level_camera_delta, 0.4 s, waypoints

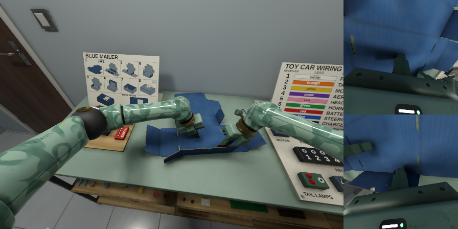R 221 489 290, -38 92 -1, 92 38 12, 0. L 121 504 354, 45 89 4, 89 -45 4, 0. Base. Head 8 46. Camera 1319, 0 71 70, 100 0 0

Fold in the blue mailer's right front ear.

R490495542496506505500 L489497500500500501505 B500500500
